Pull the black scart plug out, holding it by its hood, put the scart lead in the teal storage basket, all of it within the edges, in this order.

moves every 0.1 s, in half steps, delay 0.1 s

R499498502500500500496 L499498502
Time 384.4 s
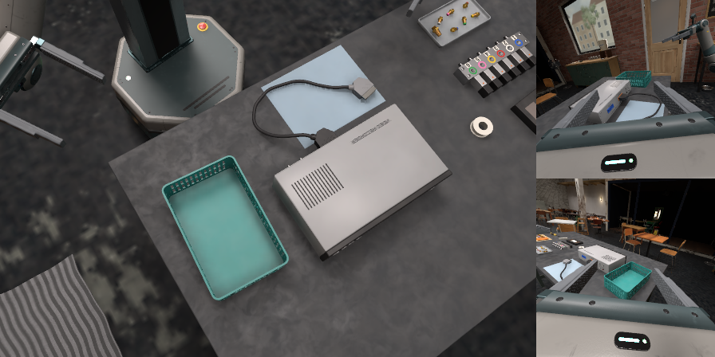C571 R428667342590519461460504409128e354729405 L575681424450510414414504551128e564714542

R505500503
R515502505501502503497
R534506508503504504500
R555512511505506507496
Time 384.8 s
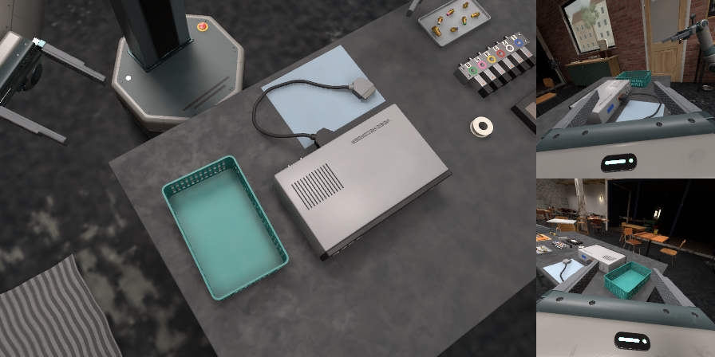C571 R430667342590520460459504409121e355729404 L575681424450510414414504551128e564714542

R580520514508506511500
R601526516509508513496
R617530519513512515500e558492453
R627534521512514517495e578490444
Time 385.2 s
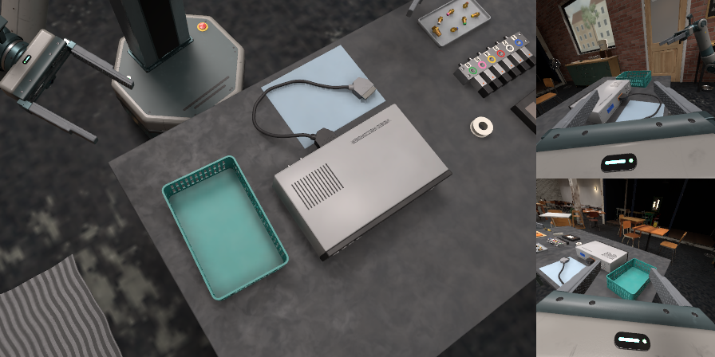C571 R445672344586529458454506411113e360728399 L575681424450510414414504551128e564714542

R633536524514514518500e596488440
R633538524514514518496e614486439
R635540525515514519500e629486445
R635542525515514520494e641484452
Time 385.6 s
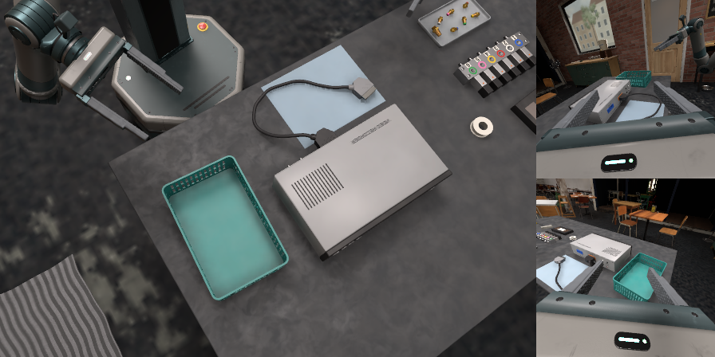C571 R467678347579541454447508416104e377726390 L575681424450510414414504551128e564714542

R634544527516516521500e630472452
R633546529518516522495e606452442
R630548529518516522500e590434433
R628552529517516524494e587422431
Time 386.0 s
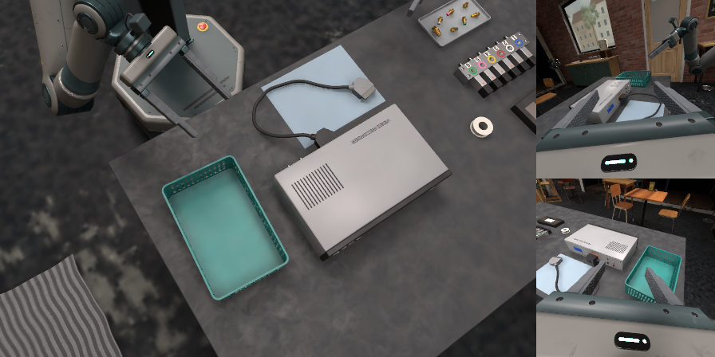C571 R489686351569554452438509422093e396720381 L575681425450510414414504551128e564714542

R626556530519518525500e596416435
R623558530519518525493e603412443
R620562531520518527500e611410454
R619564533522520528496e618408463
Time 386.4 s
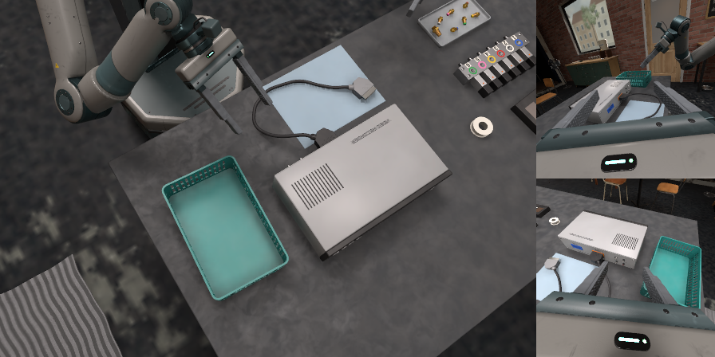C571 R510695355556568452430508429080e412706371 L575681425450510414414504551128e564714542

R617566534524520529500e623404475
R614566535524520529500e625402485
R607564532523520527500e619402493
R601560531519518525500e611402500
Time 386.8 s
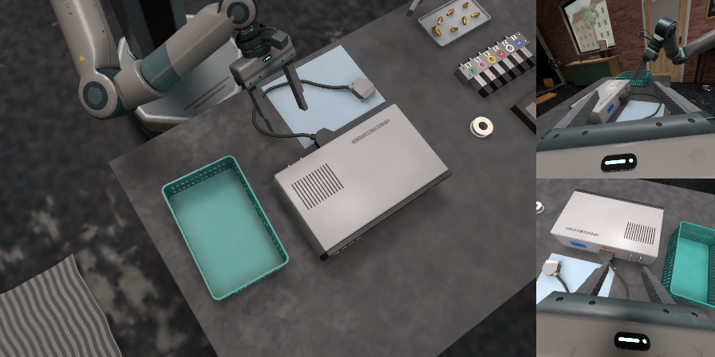C571 R527705360540580455422504438076e427695368 L576681425450510414414504551128e564714542

R590550526515514519500e599412508
R577540519513510515500e582426513
R560530513509508509500e564448515
R545520508
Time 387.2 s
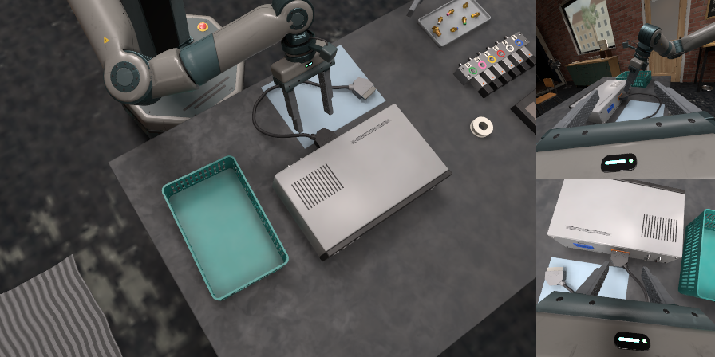C571 R543714364526588459417499445076e446678369 L576681425450510414414504551128e564714542

R527510504
R513504502
R504500502
hold
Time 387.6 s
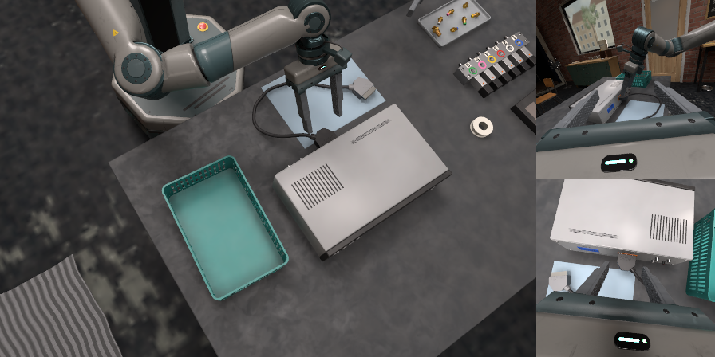C571 R547716364525588460416500446076e449677371 L576681425450510414414504551128e564714542

hold
hold
hold
hold
R496496500
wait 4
R499506497
R502516492
R505532485
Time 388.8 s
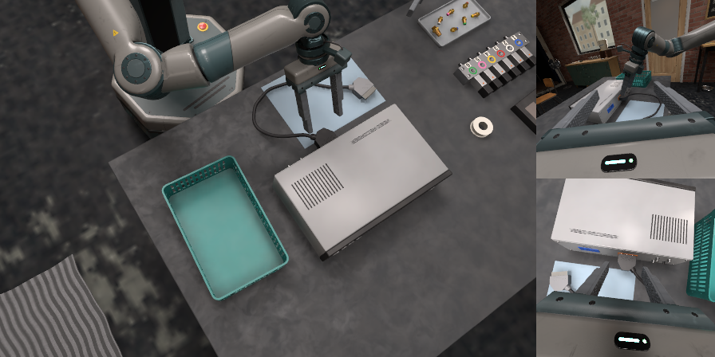C571 R547716364526588460416500446076e449677370 L576681425450510414414504551128e564714542

R508546479
R509552476
R511552477
R510544478
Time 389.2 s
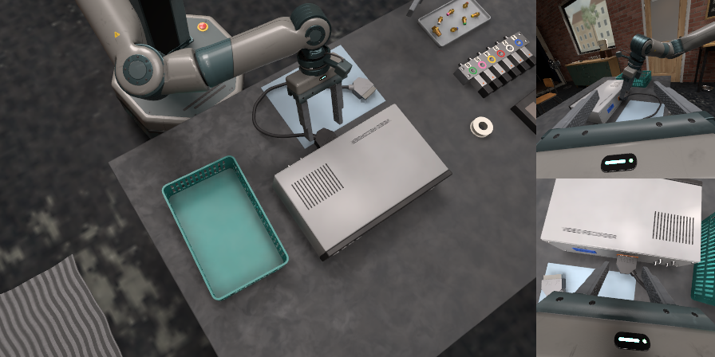C571 R548723361525588460416500446076e449680372 L576681425450510414414504551128e564714542

R509538482
R504528487
R503518490
R501508494
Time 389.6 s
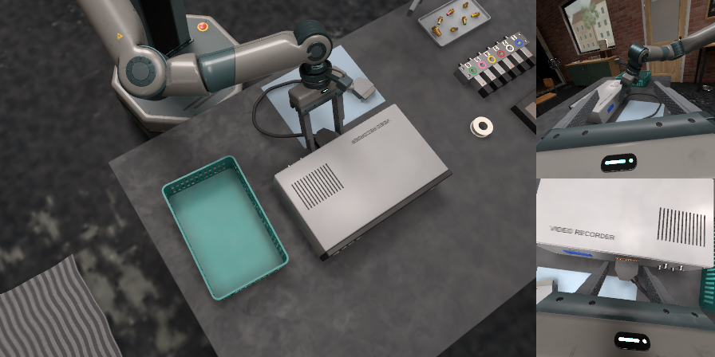C571 R550730358525588460416500446076e449682373 L576681425450510414414504551128e564714542

hold
R498500499
hold
R497498501500500500460
